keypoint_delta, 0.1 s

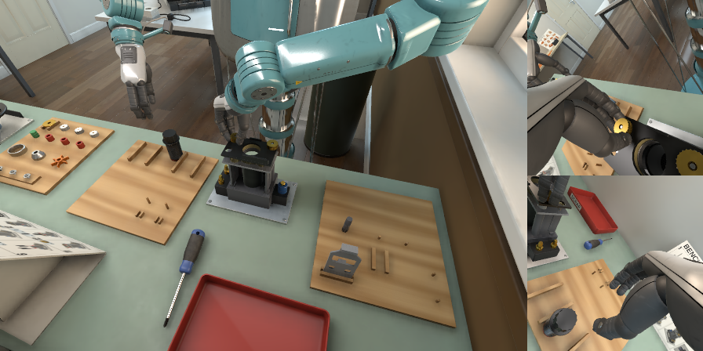R -281 364 560, 0 100 0, 10 -1 -99, 50, tips 15 14 124, 21 80 126, 4 79 125. L -65 382 470, -1 100 0, 68 1 -74, 14, tips 15 -29 124, 21 -61 126, 4 -55 125. Base. Camera 567, 0 74 67, 100 -1 0

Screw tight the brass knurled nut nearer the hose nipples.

R500499500500501505501501496t500500500i500500500m500500500 L501499500486500508513500494t503475491i499521491m500507497
